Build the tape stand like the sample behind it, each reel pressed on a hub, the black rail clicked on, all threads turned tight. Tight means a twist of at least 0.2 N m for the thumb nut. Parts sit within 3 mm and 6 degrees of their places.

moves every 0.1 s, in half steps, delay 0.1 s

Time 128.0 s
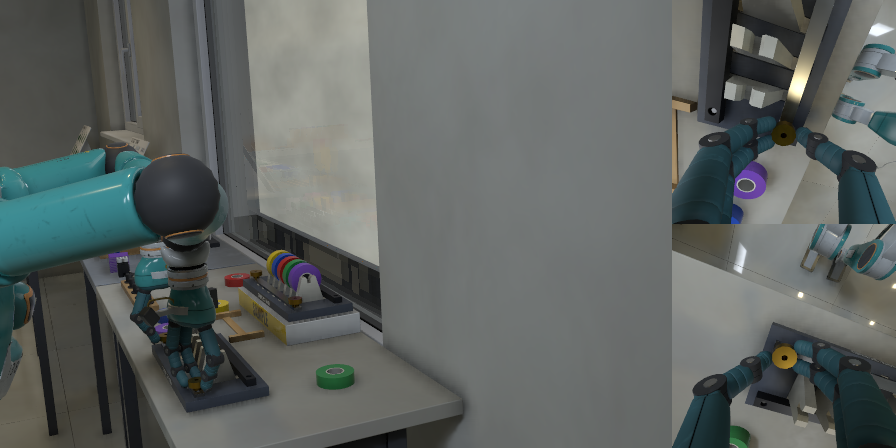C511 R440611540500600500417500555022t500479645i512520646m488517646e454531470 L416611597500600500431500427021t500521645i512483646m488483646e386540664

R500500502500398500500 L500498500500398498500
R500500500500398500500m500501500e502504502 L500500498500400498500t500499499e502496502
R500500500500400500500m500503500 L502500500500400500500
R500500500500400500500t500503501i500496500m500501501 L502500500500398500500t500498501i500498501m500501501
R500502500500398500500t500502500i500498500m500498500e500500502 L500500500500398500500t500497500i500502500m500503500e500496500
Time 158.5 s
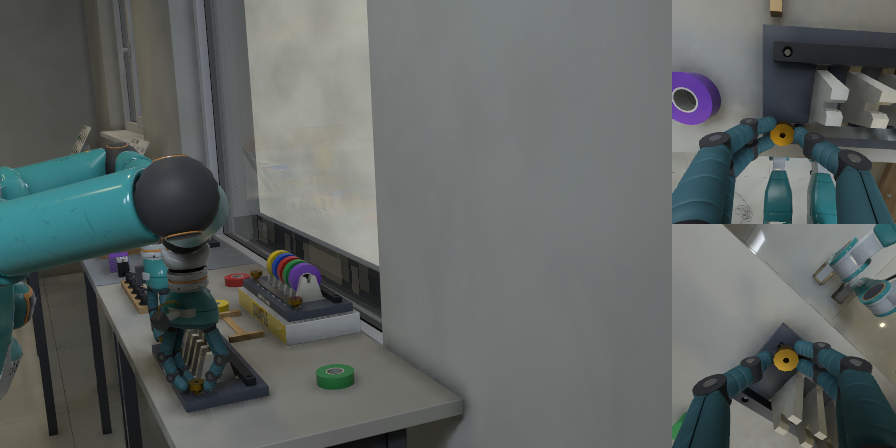C511 R440611540500600500409500541023t500480645i512519646m488520646e454531470 L417612597500600500521500402017t500518645i512484645m488483646e386540664

L500500502500602502500t500489496i500506498
L498500502500602502500t500490496
L498500502500602500500t500488496m500510497e498496502
L498500502500600500500i500506498
L500500502500580500500t500495498i500503499m500503499
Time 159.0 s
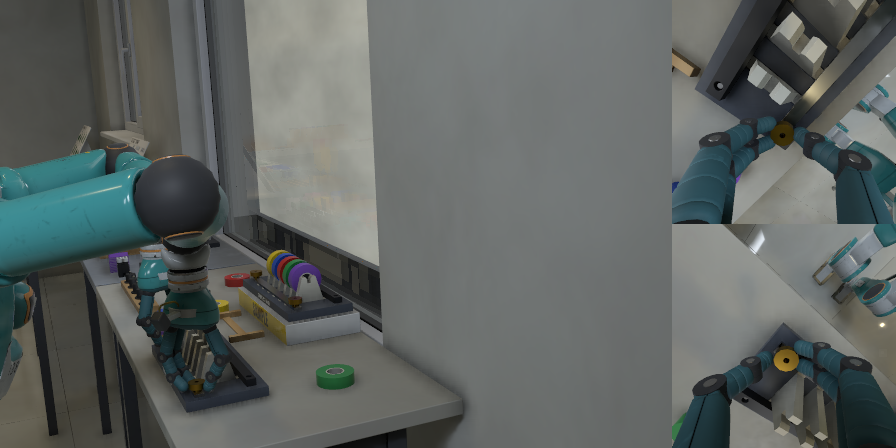C511 R440611540500600500409500541023t500480645i512519646m488520646e454532470 L416612597500600500427500432016t500517645i512483646m488486646e385541664

L502500500500554500500t500501500i500501500m500497500
Rt500499500i500501500 L502500500500540500500t500503500i500499500m500495501
Ri500502501 L502500500500536500500t500503500i500498500m500495501
Rt500498501m500501501 L500500500500532500500m500497500
L500500500500530500500
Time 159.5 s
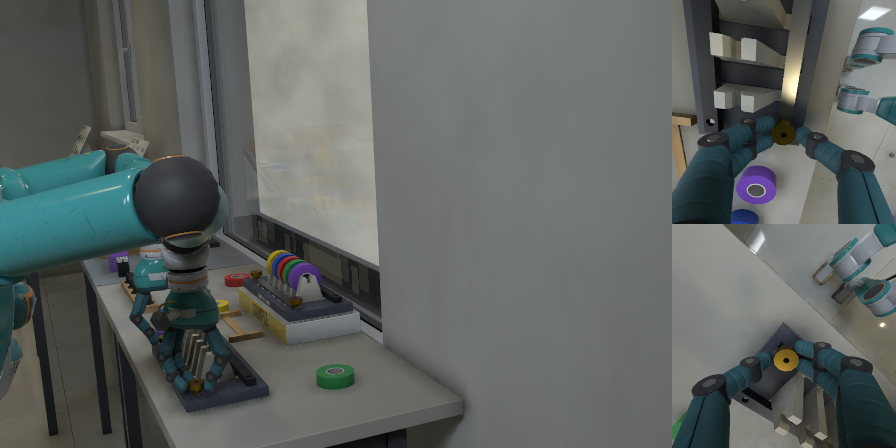C511 R440611540500600500409500541025t500478645i512521646m488520646e454532470 L416611597500600500407500463024t500522645i512481646m488480647e385542664

Rm500501500 L500500500500492500500e500496500
L500500500500438500500e500494500
L500500500500408500500
L502500498500400500500i500499500m500499500
L502500498500400500500e502498498
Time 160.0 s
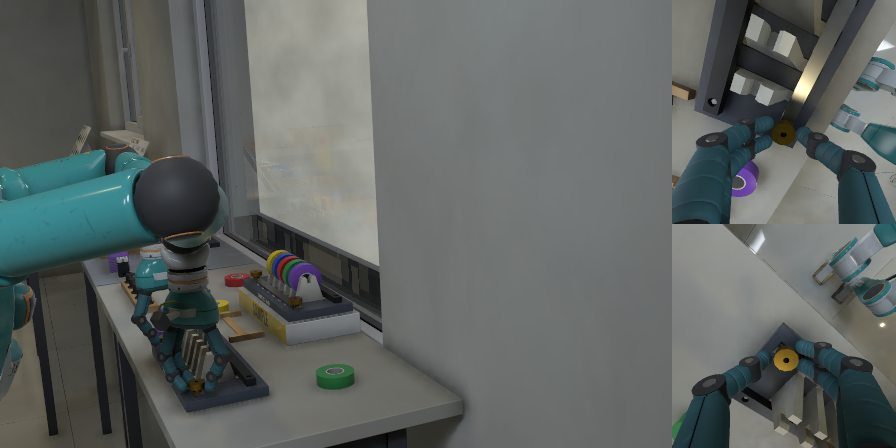C511 R440612540500600500409500541026t500477646i512521647m488521646e454532470 L416612597500600500450500414024t500522645i512480646m488479646e386542664

L500500500500398500500t500501500i500498500
L500500500500400498500
L500500500500400498500t500499500i500500501m500501500e500492498
L502500500500400500500t500496500i500504500m500505500
L502500500500402500500i500504500
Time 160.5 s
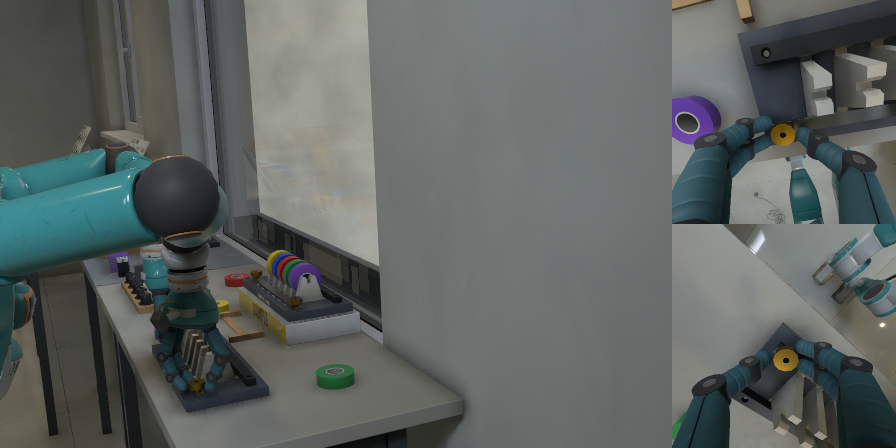C511 R440611540500600500409500541026t500477646i512521647m488521646e454532470 L417611597500600500533500406024t500521645i512480646m488480646e386540664

Ri500501500 L500500500500460500500t500499500i500501500m500501500
L500500500500542500500t500495498i500503499m500503498
L500500500500588500500t500490496i500506498m500507497
L498500500500600500500e500494498
L498500500500602500500t500490497i500507498m500507498
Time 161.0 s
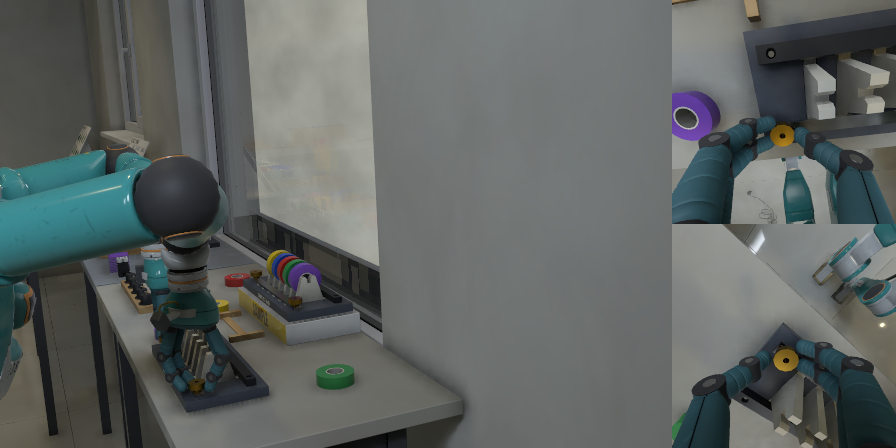C511 R440611540500600500409500541027t500477646i512522647m488521646e454531470 L416612597500600500492500400017t500518644i512483646m488484645e386541664

L500500502500600500500i500508498
L502500502500600500500t500489496i500509497m500507498
L502500502500600500500
L500500500500496500500t500495498i500504499m500502499
Lt500500499i500499500m500499500
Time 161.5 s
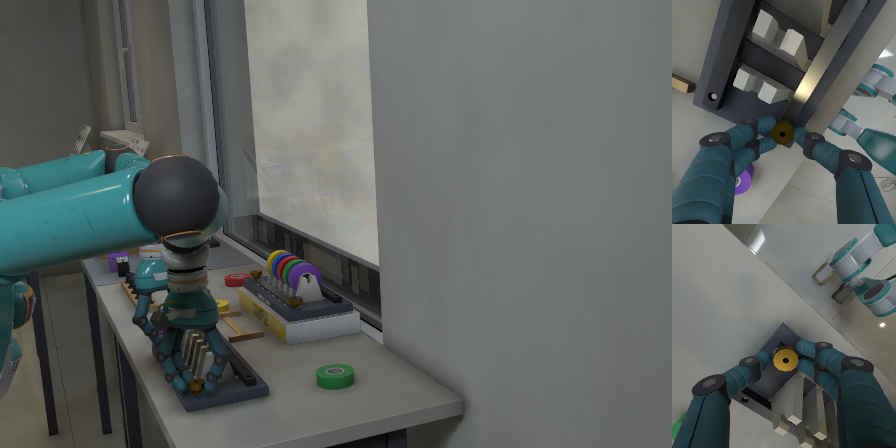C511 R440612540500600500409500541027t500477646i512522647m488521646e454531470 L416612597500600500442500418016t500518645i512484646m488485645e385542664

Lt500502500i500498500m500498500
Lt500502500i500497500m500498500
hold
Rt500502500i500498500m500499500 Lt500501501i500499501m500497501
Rt500505500i500495500m500496500 Lt500497501i500499501
Rt500505500
Rt500505500i500495500m500496500 Lt500496500
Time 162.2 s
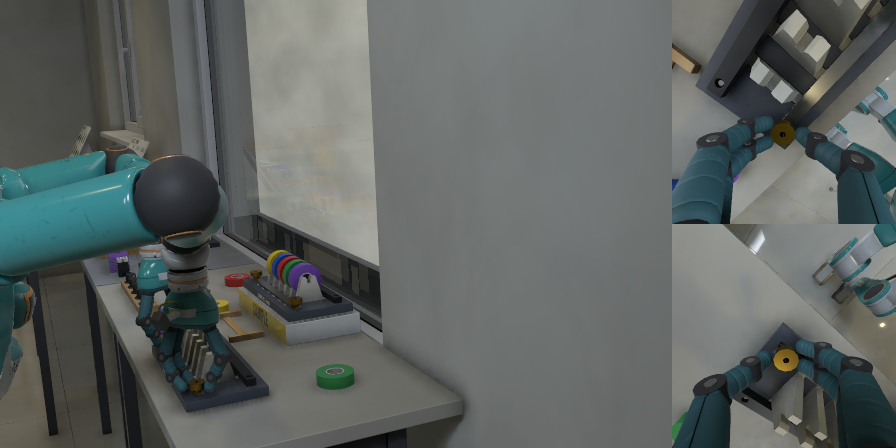C511 R440612540500600500409500541020t500481646i512518647m488519646e454531470 L416612597500600500449500414021t500519646i512480647m488480646e385542664

Rt500503500i500495500m500501500 Lt500490496i500509497m500508498
Rt500503499i500498500m500499500 Lt500475487i500522491m500520492
Rt500520491i500486494m500485495 Lt500463475i500531484m500530485
Rt500533480i500474487m500473488 Lt500462474i500531484m500529485
Lt500462474i500531484
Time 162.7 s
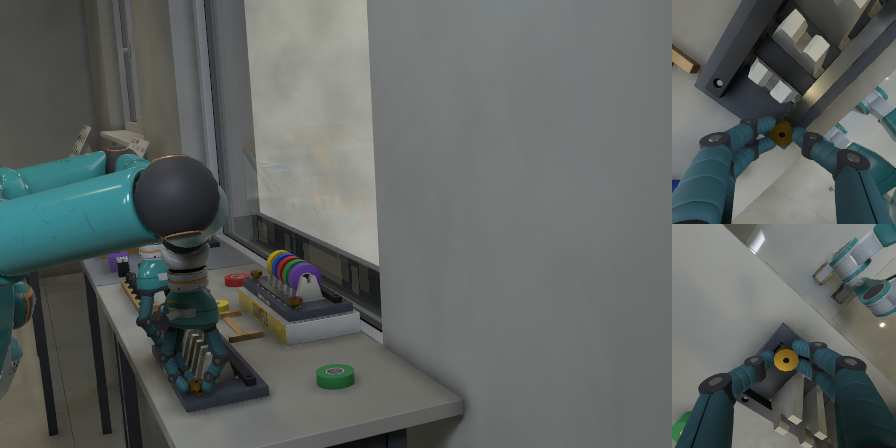C511 R440612540500600500409500541014t500485645i512515646m488517646e454532470 L416612597500600500449500414013t500515644i512484645m488485645e386542664

Rt500530482
Rt500530482 Lt500463475
Rt500531482i500475488m500475489
Rt500532481i500474487m500474488
Rt500533480i500473487m500473487
R500498502500520500500t500535477i500471485m500471485 L502498502500520500500e500490498
R499498504500546500500t500538473i500468482m500468483 L504498502500546500500
R499498504500560498500t500538474i500469483 L504498502500560500500
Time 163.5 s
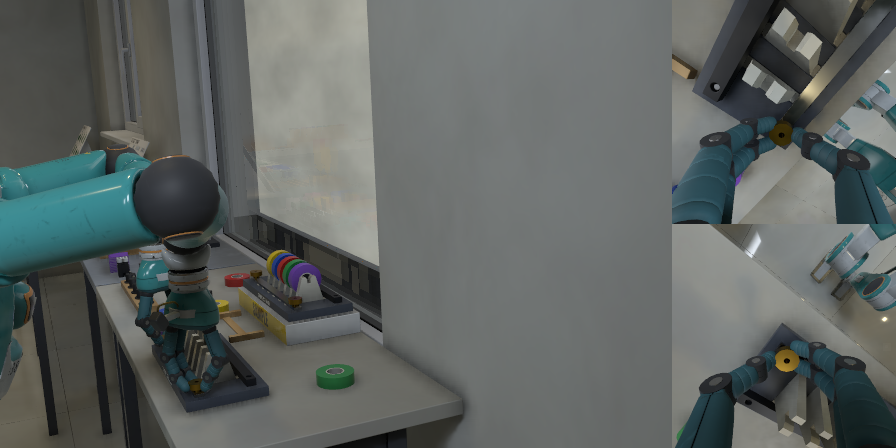C511 R440612539500600500420500560013t500485644i512514646m488517646e454532470 L416612597500600500432500427013t500515644i512484645m488485645e386541664

R499498504500564498500 L504498502500564500500
R499498504500546500500 L504498501500546500500
R501498504500522500500 L506498501498522500500
hold
hold
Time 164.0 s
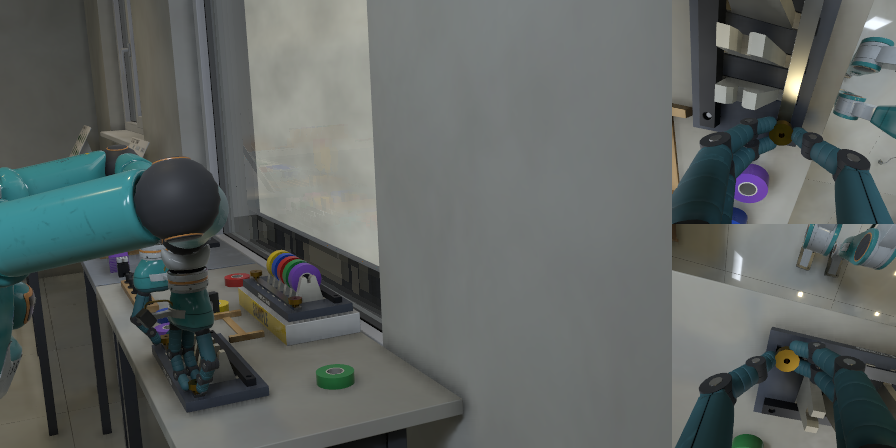C511 R440612539500600499438500578014t500485645i512514646m488517646e454532470 L416612597499600500416499446013t500515644i512484645m488485645e385542664

R500500500500500500500 L500500500500500500500
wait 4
Rt500521489i500483493m500483493 Lt500479490i500517494m500515494
Rt500501500i500499500m500499500 Lt500499500i500501500m500501500
Rt500499500i500501500m500501500 Lt500501500i500499500m500499500
Rt500498500i500503500m500502500 Lt500502500i500498500m500497500
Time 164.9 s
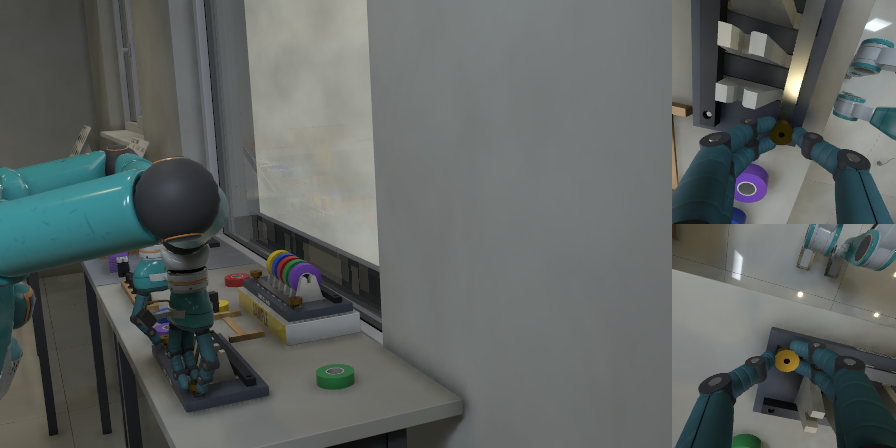C511 R440612539499600499437500577016t500483645i512515646m488518646e454532469 L416612597500600500416500446016t500517645i512482646m488484645e385542664

Rt500497500i500504500m500503500 Lt500502499i500498499
hold
Rt500499499m500503500
Ri500501499
hold
hold
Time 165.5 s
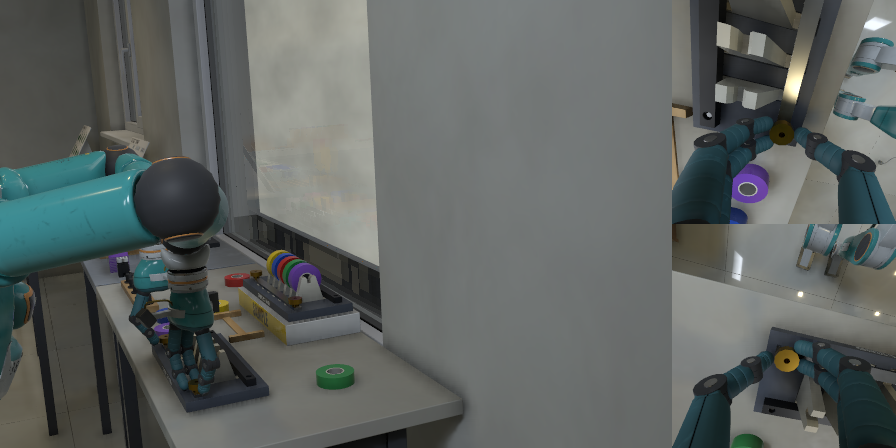C511 R440612539500600499438500578024t500480644i512520646m488522646e454532469 L416612597499600500416499446021t500520644i512480645m488481645e385542664

hold
R502482502502504500500 L502482500500504500500
R498464504 L504460501
R475458493500502498500i500499500m500498500 L504438499m500501499
R456462484t500498501i500501501m500499501 L502428500t500501501i500499501m500499500
R458476483i500502501 L500442500t500502501m500497501
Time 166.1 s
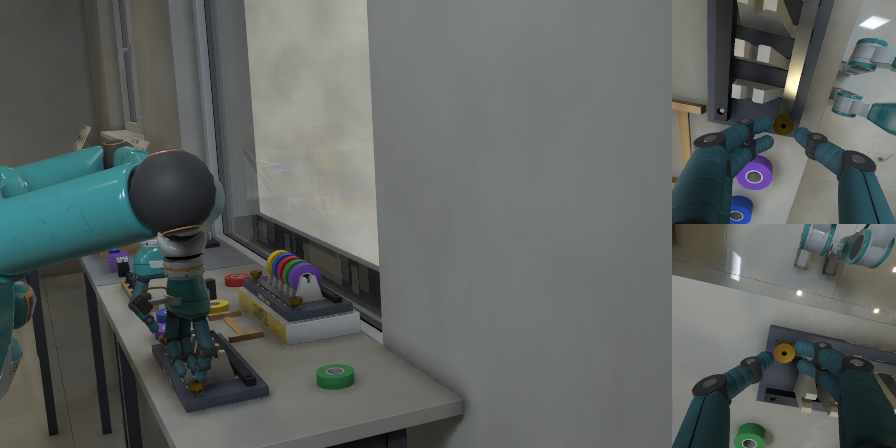C511 R435604538501600500439500579024t500480644i512520646m488521646e452528467 L416600597500600500415500448022t500520644i512480645m488482645e384536664

R469490488500500502500t500498501 L500464500t500503501i500499501
R485498494 L500484500t500502501i500499501
Rt500499500
Rt500499500m500501500 L500500500
R500500500 Lm500499501
hold
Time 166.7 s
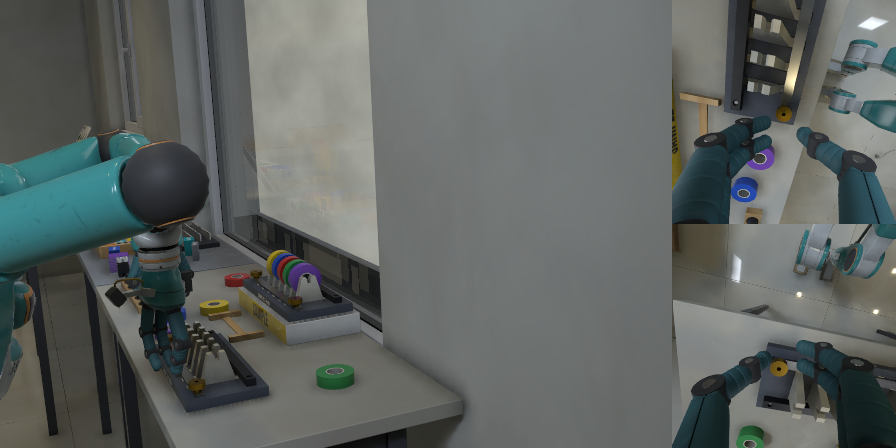C511 R431602536500600500439500579027t500477645i512521646m488522647e451527466 L416595597499600500415499448027t500523645i512478647m488478646e384533664

B500502500
B499505499
B499508497
B499511496
B498515495
B498518494
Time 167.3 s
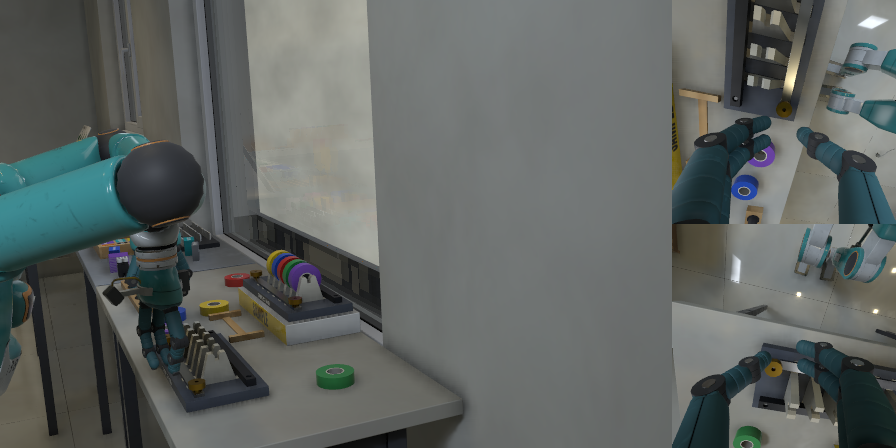C511 R429602539500600500440500580027t500477645i512521646m488522647e448527470 L415595600499600500414499449027t500523645i512478647m488478647e383533668

B497521493
B497523492
B497526491
B497528491
B496531490
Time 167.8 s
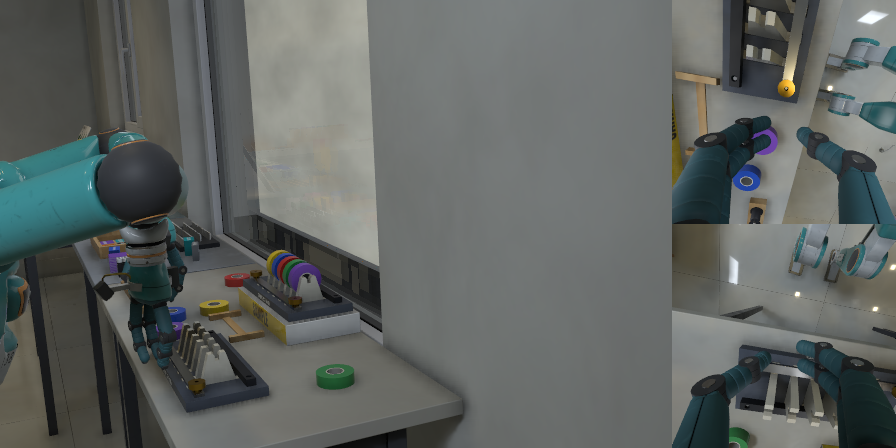C511 R423602547500600500442500582027t500477645i512521646m488522647e439527478 L411595608499600500413499451027t500523645i512478647m488478647e380533678

B496533489
B496534489
B496535489
R500500500 B496537488
B496538487
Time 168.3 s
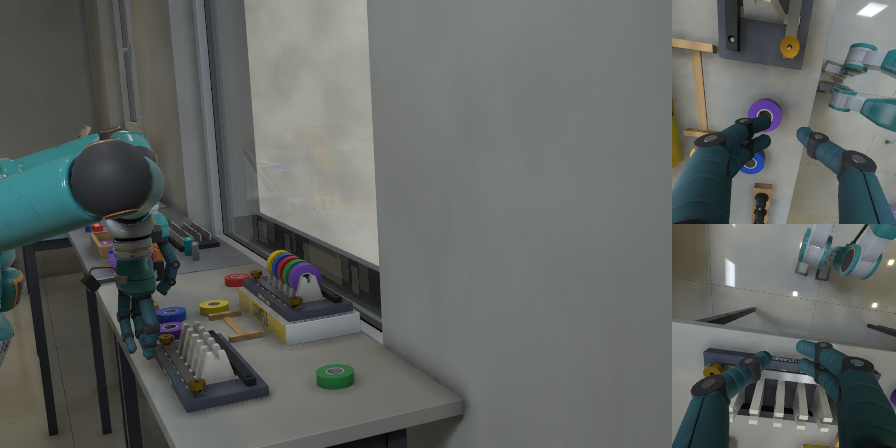C511 R414602560500600500446500584027t500477645i512521646m488522647e428527491 L405595622499600500411499455027t500523645i512478647m488478647e377533693

B496538487
B495538488
B495538488
B496538487
B496538487
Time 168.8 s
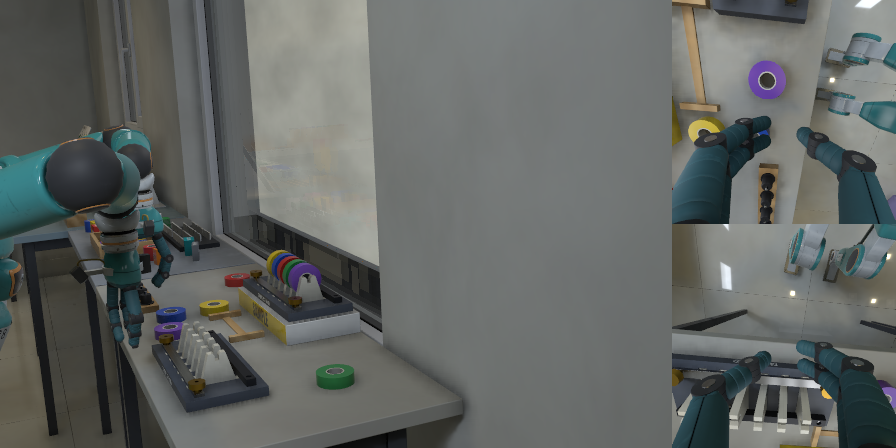C511 R405602575500600500450500587027t500477645i512521646m488522647e415527505 L399595637499600500409499459027t500523645i512478647m488478647e375533710

B496536488
B496535489
B496534489
B496532489
B496530490
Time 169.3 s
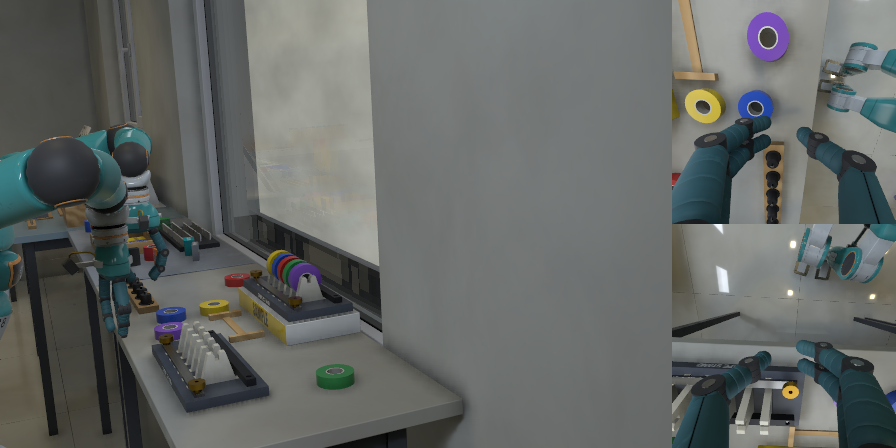C511 R397602591500600500454500589027t500477645i512521646m488522647e405527519 L394595653499600500407499464027t500523645i512478647m488478647e374533725

B497528491
B497525492
B497522493
B498520493
B498517494
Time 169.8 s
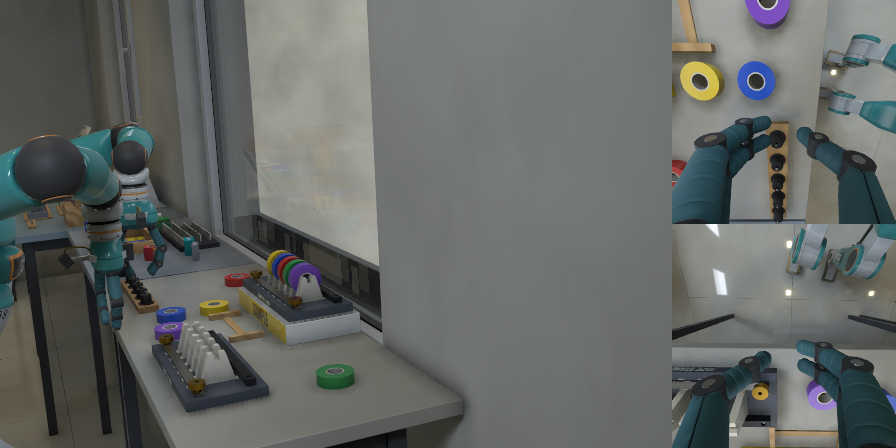C511 R393602600500600500457500590027t500477645i512521646m488522647e398527528 L391595663499600500406499467027t500523645i512478647m488478647e373533736

B498514495
B499511497
B499507498
B499504499
hold
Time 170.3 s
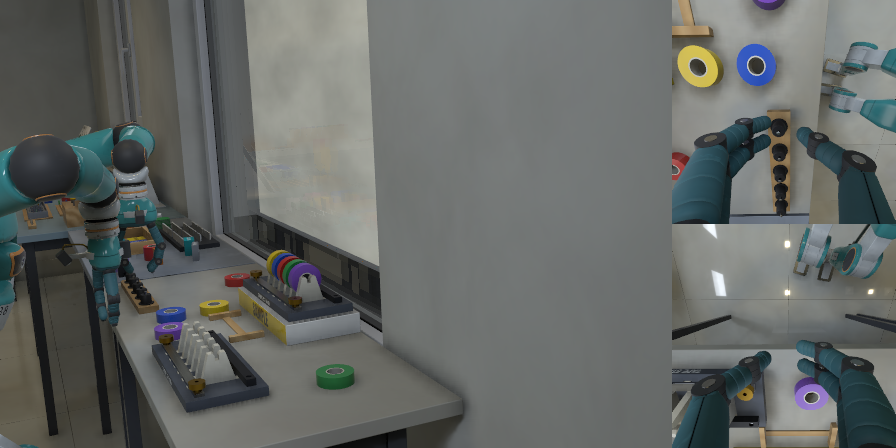C511 R390602605500600500458500591027t500477645i512521646m488522647e395527532 L390595667499600500405499468027t500523645i512478647m488478647e373533740

hold
hold
R512496520500502498500t500496500i500504500m500503500 L508488519
R523490543499508496500t500488500i500512500m500512500 L517474542
R538492569497520492500t500480500i500520500m500520500 L529464570
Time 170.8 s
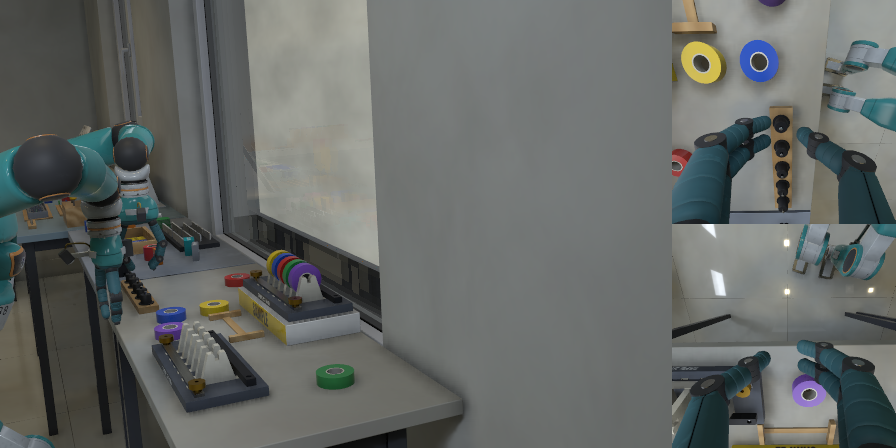C511 R393601609501600500461501592035t500473645i512525646m488526647e398527537 L391592672499600500405499468027t500523645i512478647m488478647e370532743

R549498589496534487500t500479500i500521500m500521500 L539462592
R552502597496540483500e538494614 L542462600
R552504597499544480500t500493500e526490614 L541464602
R552506597499546476500 L541464604e450486532
R552506595501546476500 L541466602
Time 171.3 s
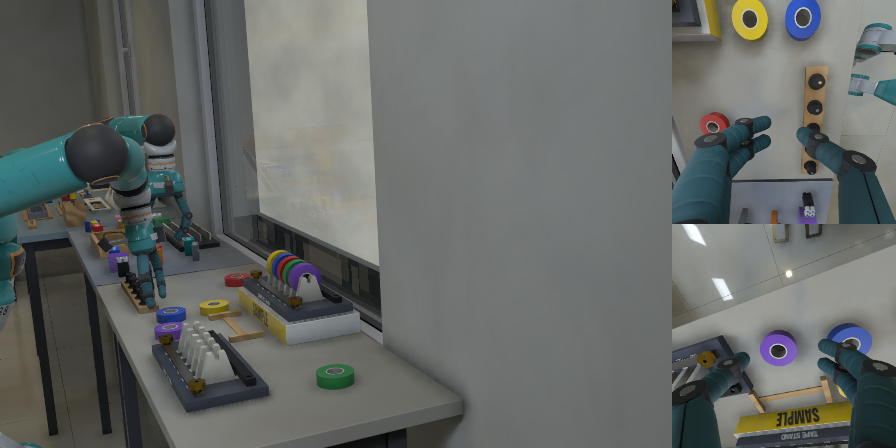C511 R407602635516599493499507600076t500453645i512546647m488546647e406526568 L403582699499600499405499468027t500523645i512478647m488478647e355530755

R552508595503546476500 L543466602
R552512595505542478500 L543472602
R549512589504534480500 L540476596
R541514574504528482500 L534480581
R531516554503516488500 L524488562
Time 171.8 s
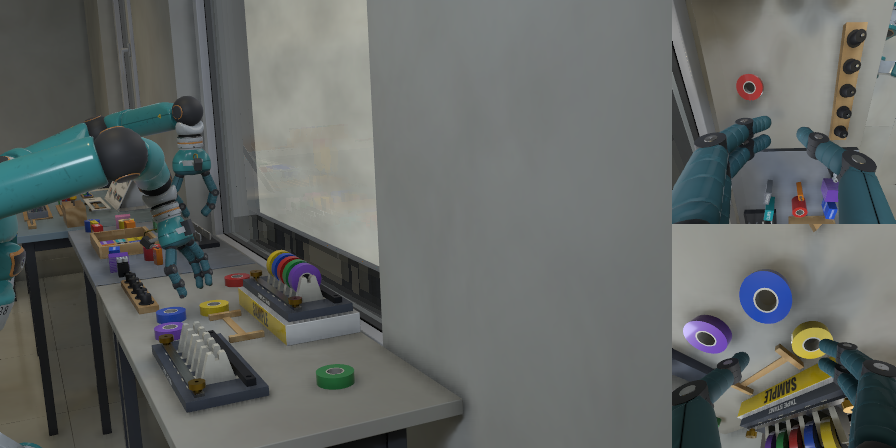C511 R421604660530594487536502593076t500453646i512546646m488546647e405530595 L414574725500600499405499468027t500523645i512478647m488478647e349529759

R520514535 L517498540
R510508515502500498500 L510502519
R503502504
hold
hold
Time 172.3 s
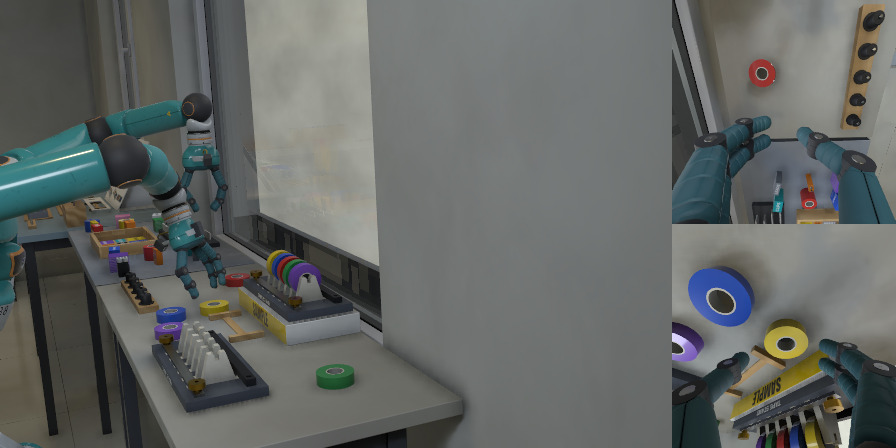C511 R424606664532594487538500592076t500453646i512546646m488546647e404533600 L417574731500600500405500468027t500523645i512478647m488478647e349530759

R502512500t500502500i500498500m500498500 L500500500
R506524501t500506500i500495500m500496500e501506506
R508536499t500502500i500498500m500498500
R511542495t500507500i500494500m500494500
R511536495t500499500i500501500m500500499
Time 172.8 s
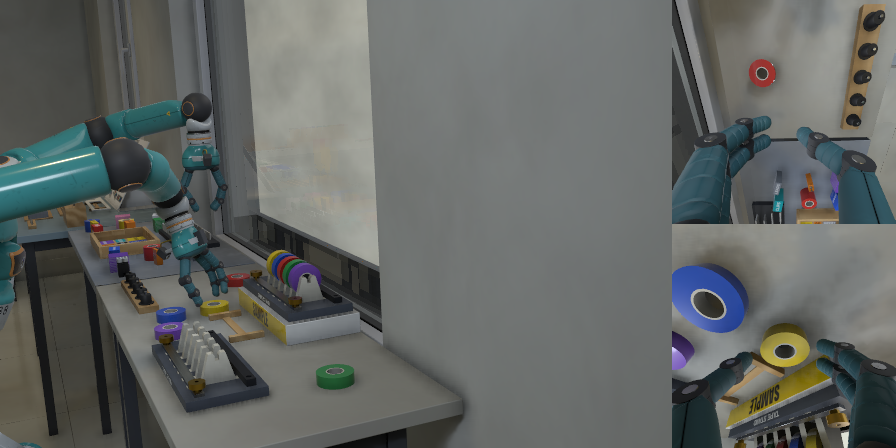C511 R426615664532594487538500592067t500458646i512542646m488542647e405536601 L417574731500600500405500468027t500523645i512478647m488478647e349530759

R508520497t500498500m500501500
R502510498
hold
hold
hold
Rt500501500i500499500m500499500
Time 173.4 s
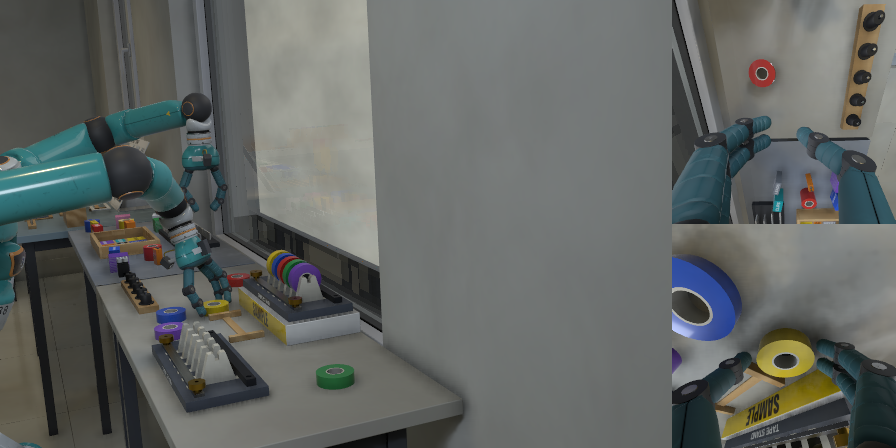C511 R427616664532594488538499592071t500455646i512543646m488544647e405538600 L417574731500600500405500468027t500523645i512478647m488478647e349530759

Rt500506500i500495500m500495500
R500502500t500512499i500491500m500491499
Rt500516498i500487499m500488499
Ri500488499m500490499
Rt500512498i500488499m500488499
Ri500489499
Rt500514497i500488499m500487498
hold
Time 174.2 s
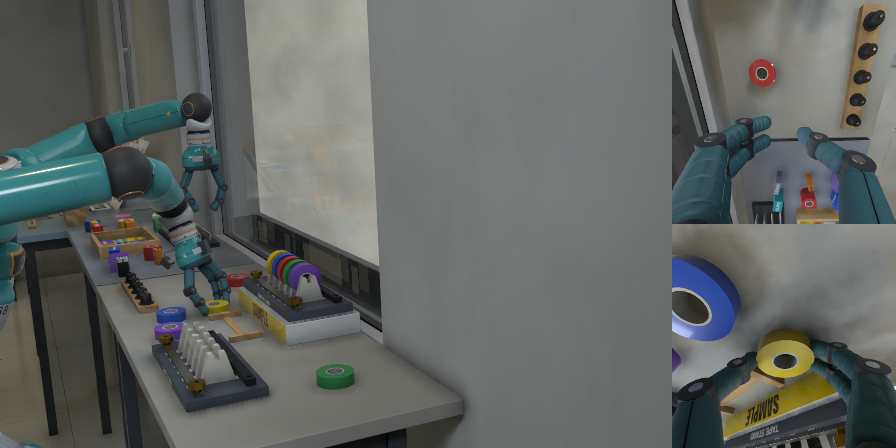C511 R427616664532594488538499592053t500465645i512535646m488536646e405538600 L417574731500600500405500468027t500523645i512478647m488478647e349530759

hold
R489484511498496502500
R474466527498488504500
R453458553499468508500
R433462570498446514500
R426470575498434514500e483486538
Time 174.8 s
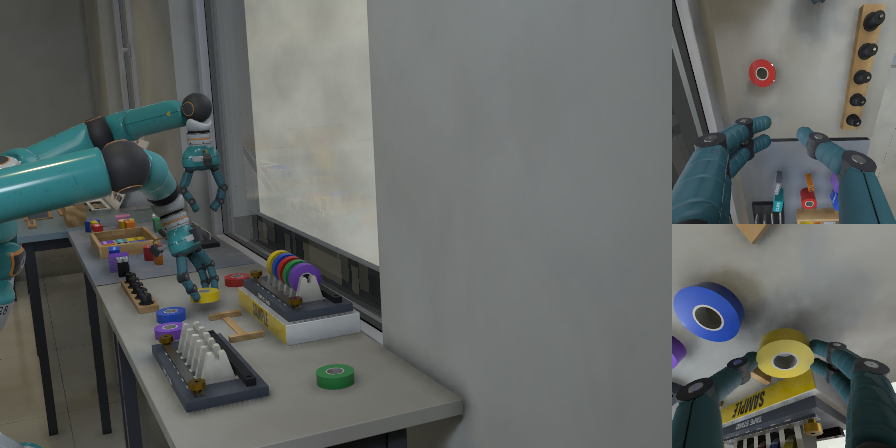C511 R417609674528596494515502599053t500465645i512535646m488536646e403535606 L417574731500600500405500468027t500523645i512478647m488478647e349530759

R428478574500430512500
R433482570501430510500
R435486568503430506500
R437488567503430504500
R437490567506430503500e482502532
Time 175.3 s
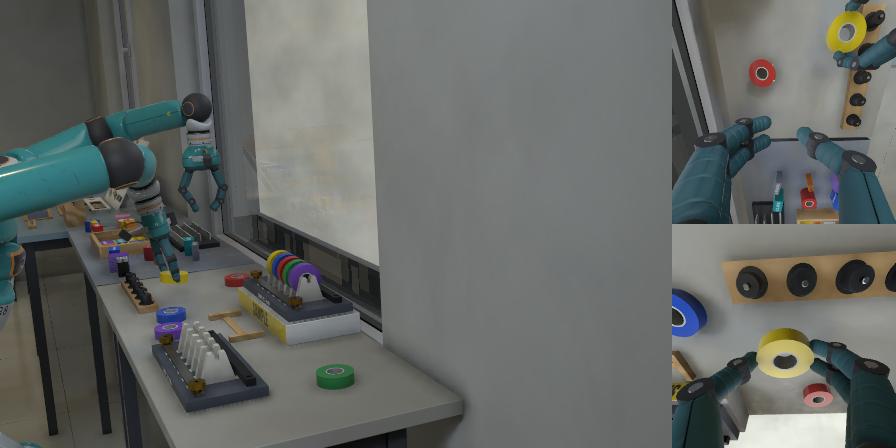C511 R396603696518598513444499583053t500465645i512535646m488536646e398535615 L417574731500600500405500468027t500523645i512478647m488478647e349530759

R435490566508432501500
R433490568508430497500
R430494574509430495500
R428494576511432493500
R430498574511440493500
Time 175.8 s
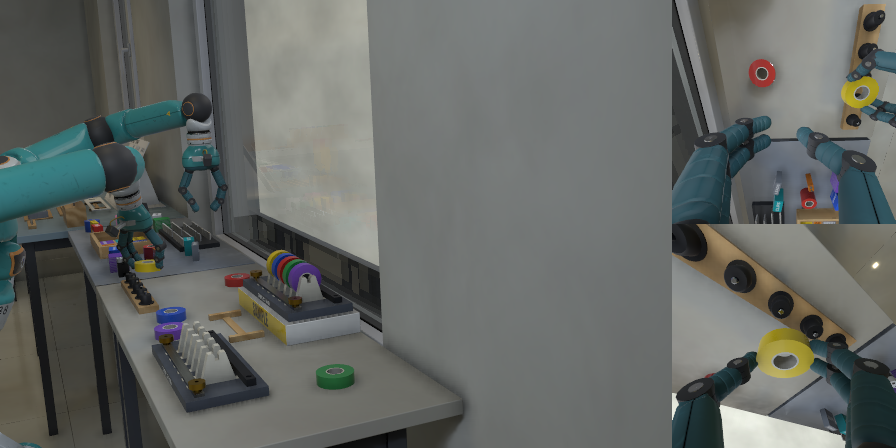C511 R379601715509596528407497537053t500465645i512535646m488536646e391538626 L417574731500600500405500468027t500523645i512478647m488478647e349530759

R435500566511452493500e462510546
R454510549507472495500
R474516527
R491512511
hold
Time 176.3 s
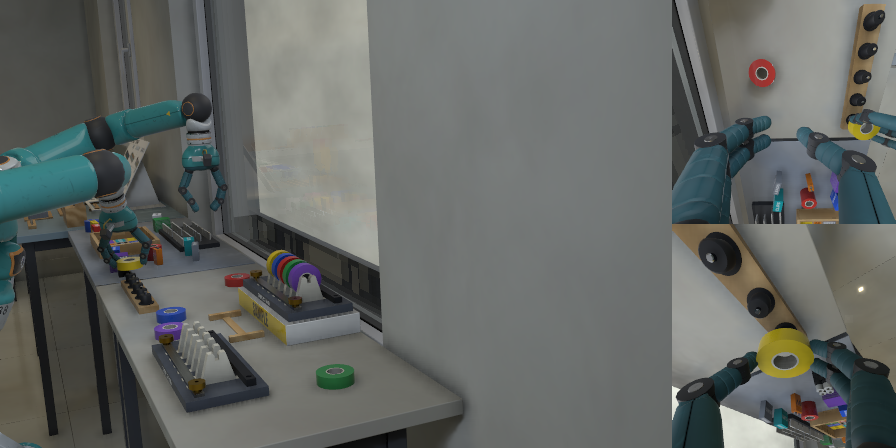C511 R368604726505594534401500514053t500465645i512535646m488536646e384541634 L417574731500600500405500468027t500523645i512478647m488478647e349530759

hold
hold
R500502500
R498506500
R498508500498502502500
R498510500
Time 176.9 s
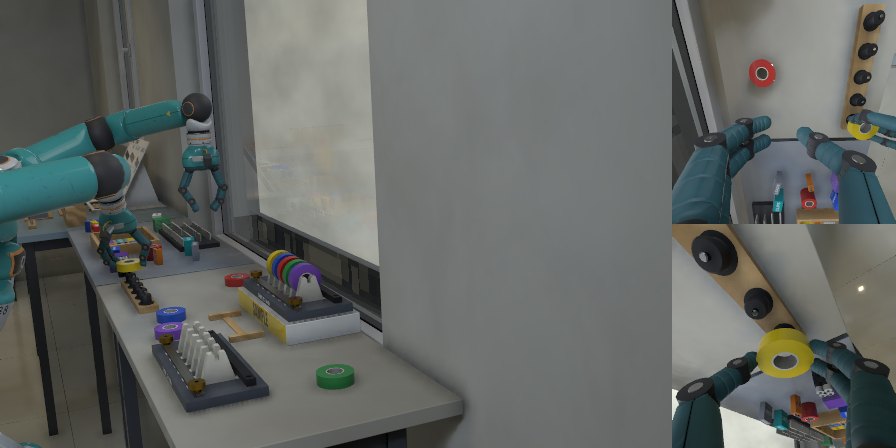C511 R368605726504594534401499515053t500465645i512535646m488536646e383542634 L417574731500600500405500468027t500523645i512478647m488478647e349530759

R498510500
R498510500
R500508500
R500508500
R500510500
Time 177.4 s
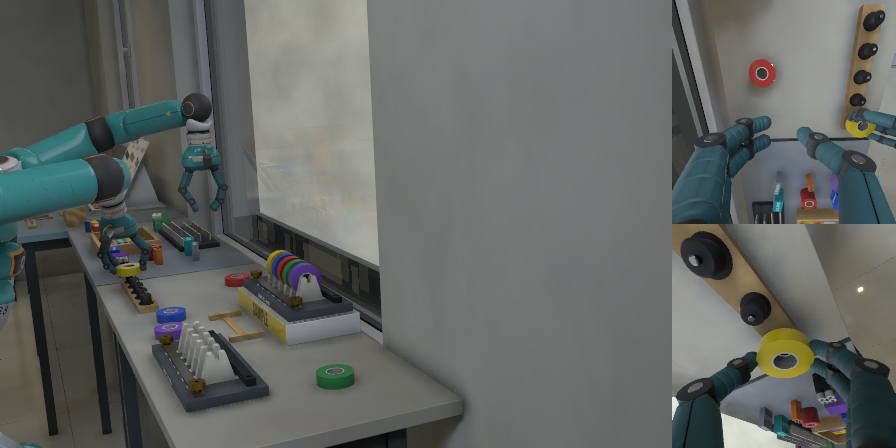C511 R368607726504594533401499516053t500465645i512535646m488536646e383544635 L417574731500600500405500468027t500523645i512478647m488478647e349530759

R500510500
R500508500
hold
R500500500
hold
hold
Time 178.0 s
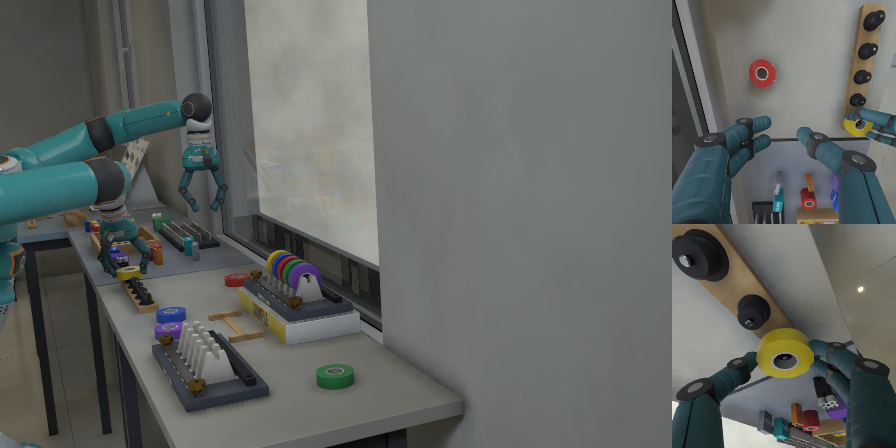C511 R368609726504594534401499516053t500465645i512535646m488536646e383545635 L417574731500600500405500468027t500523645i512478647m488478647e349530759

R500504500t500526493i500480496m500479496
R500508500t500540484i500468490m500468490
R500514500498500500500t500544480i500465488m500464488
R500516500t500544479i500464487m500463487
R500516500
R500516500
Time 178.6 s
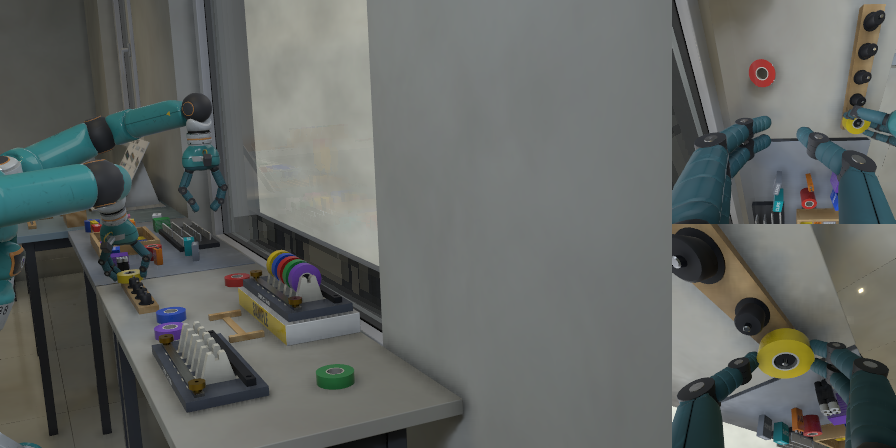C511 R368612726504594533401499516051t500466645i512534646m488536646e383546635 L417574731500600500405500468027t500523645i512478647m488478647e349530759

R498518498t500543480
R498520498
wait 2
R500520500
R500522500
R498524498
R498528498
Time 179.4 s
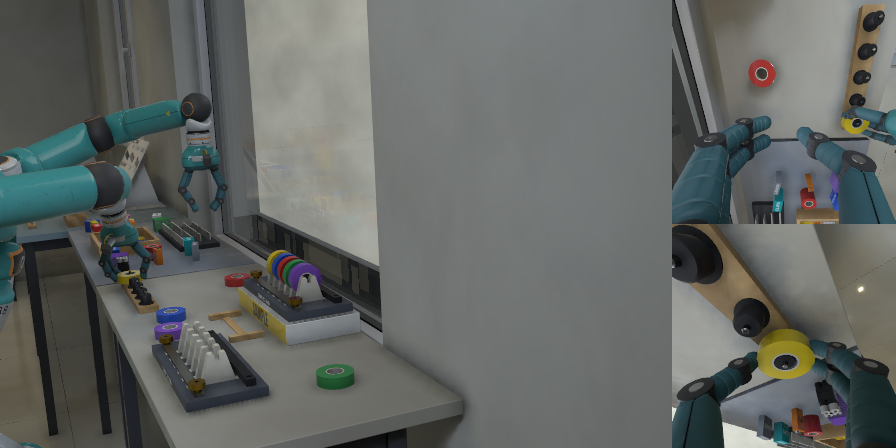C511 R368612726504594534401499516051t500466644i512534646m488535646e383547635 L417574730500600500405500468027t500523645i512478647m488478647e349530759

hold
hold
R498528498
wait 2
R498500498t500539484i500468491m500468491
R501472494498502502500t500534488i500473493m500472493e505478495
R514442470505514509500t500528492i500477495m500477495e535460466
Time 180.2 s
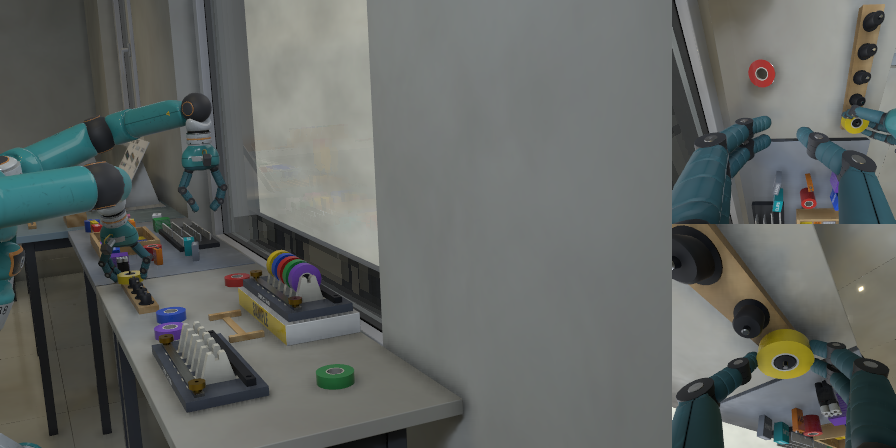C511 R368612726504594533401499516051t500466644i512534646m488535646e384545635 L417574731500600500405500468027t500523645i512478647m488478647e349530759

R530422437510526515500t500523494i500480496m500480496e566456428
R544434411513538524500t500521495i500482496m500482497e582470395
R549454397514544530500t500519496i500483497m500484497e583486373
R550468391516548534500t500518496i500485497m500485497e574502358
R550478389517550538500t500518496e561518351
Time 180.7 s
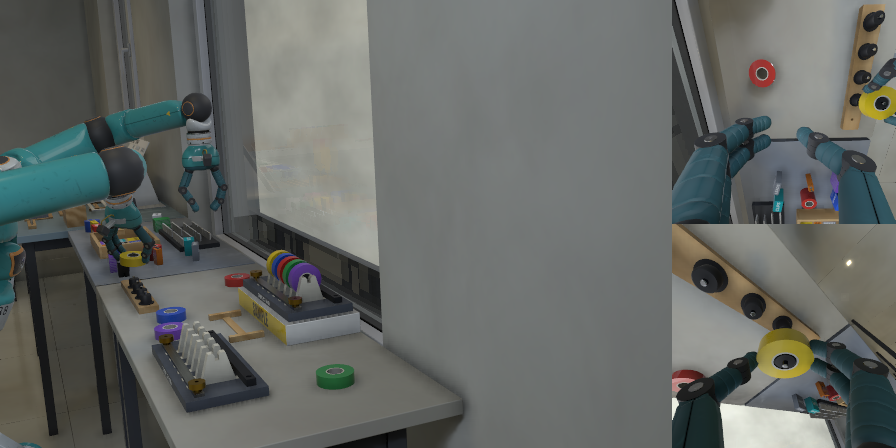C511 R377595705498590543413477544053t500465645i512534646m488536646e404539605 L417574731500600500405500468027t500523645i512478647m488478647e349530759

R550482389517552542500t500517497i500486498m500486498e543524348
R552486390514552546500
R552488392512550548500t500516497i500487498m500487498
R548496393510548550500
R548496395510548552500
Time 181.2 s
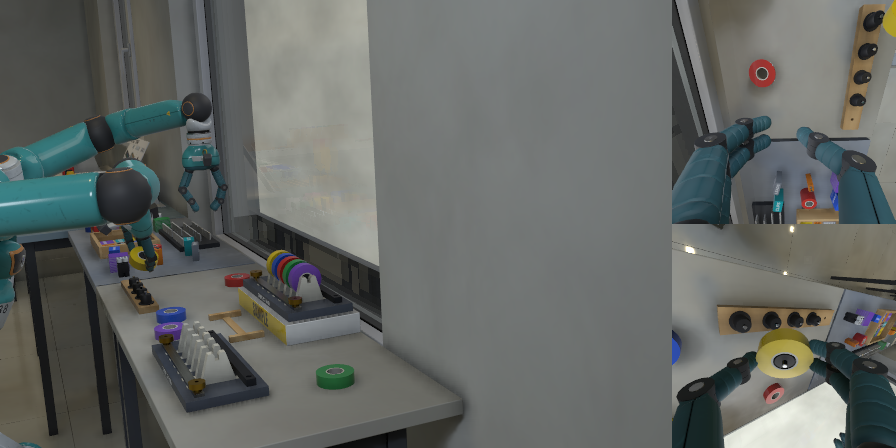C511 R392591672486578561467438571053t500464645i512534647m488535646e409548563 L417574731500600500405500468027t500523645i512478647m488478647e349529759

R550496395510546552500m500488498e466524367
R549498397507542553500e456518373
R547498397507542557500i500488498
R550498395505540559500
R550504393505536559500
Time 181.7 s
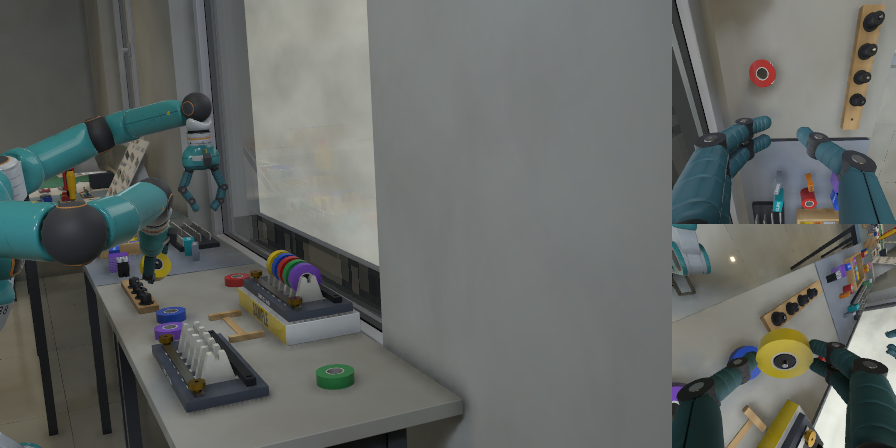C511 R406589644477563574532433567053t500464645i512534647m488535646e396554529 L417574731500600500405500468027t500523645i512478647m488478647e349530759

R550504393504534561500
R550504393502532563500e453498444
R550504391500530563500
R550504389498526560500
R552506390499522558500e476526481
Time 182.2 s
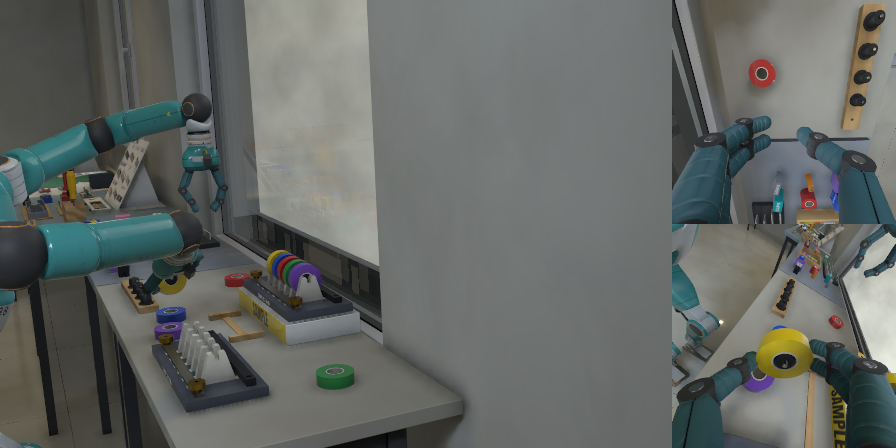C511 R420590613469546583581467548053t500464645i512534647m488535646e383555514 L417574731500600500405500468027t500523645i512478647m488478647e349530759

R552508394499520556500e485548492
R545512401498516550500e494554501
R539514414497510540500e497550508
R528516439499506524500e506542513
R516518466e503532510
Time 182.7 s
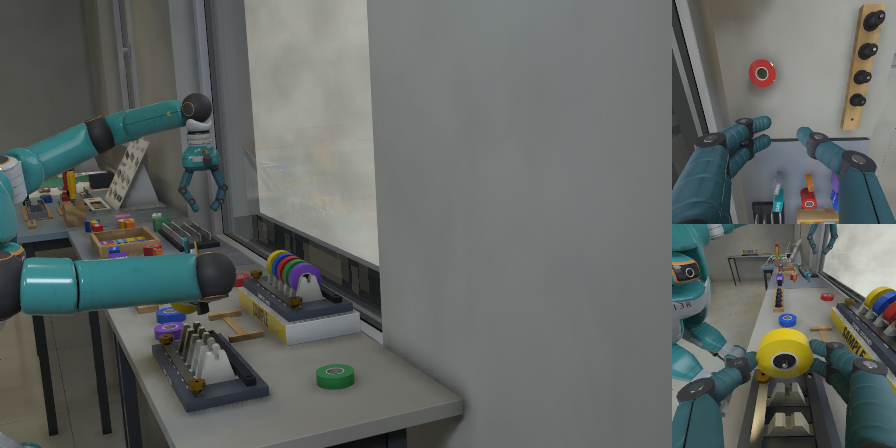C511 R431592589465533588593501537053t500465645i512534647m488535646e381567514 L417574731500600500405500468027t500523645i512478647m488478647e349530759

R508512487
hold
hold
hold
R500500500
Rt500519496i500486497m500486498
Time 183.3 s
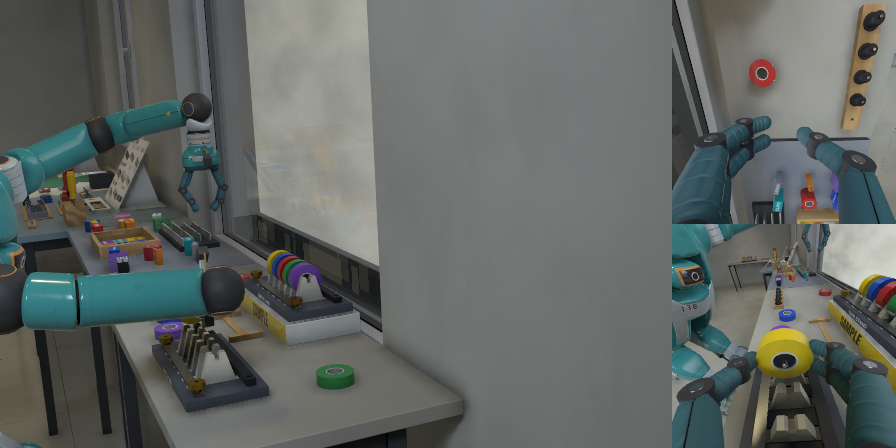C511 R432594586464532588593503537053t500465645i512534647m488535646e381569515 L417574731500600500405500468027t500523645i512478647m488478647e349530759

R502504500t500525493i500481495m500481496
R504508501502500498500t500526492i500480495e501518506
R502510500504500499500m500480496e497524506
R500512500e501520506
R500510500t500525493
R500510500
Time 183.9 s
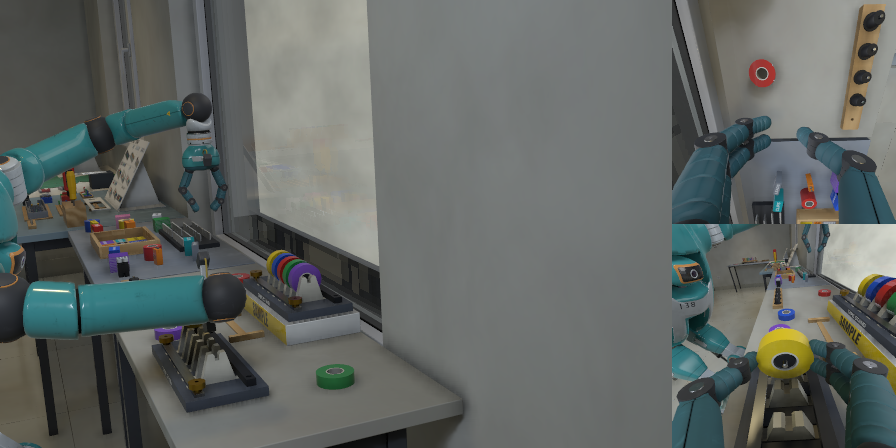C511 R433596586464531588593502537052t500465645i512534646m488535646e381574516 L417574731500600500405500468027t500523645i512478647m488478647e349530759

R500510498
R500510498
R500510498
R500510500
R500510500
